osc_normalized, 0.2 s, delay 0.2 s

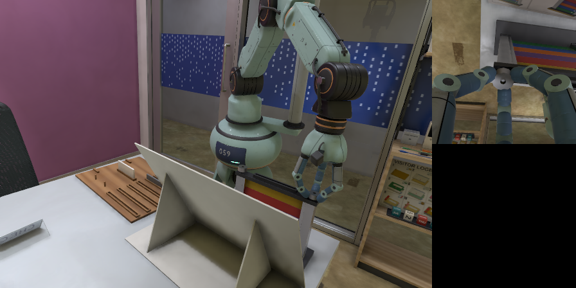R 416 401 198, 0 0 -100, -49 -87 0, 19, tips 0 -19 147, 15 8 146, -13 8 146. Base. Camera 994 461 491, -82 -47 -34, -52 85 7

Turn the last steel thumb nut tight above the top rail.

[0.000, 0.000, 0.000, 0.000, 0.000, 0.000, 0.51, 0.000, -0.037, -0.005, 0.037, 0.026, -0.003, -0.041, 0.024, 0.002, 0.000, 0.000, 0.000]
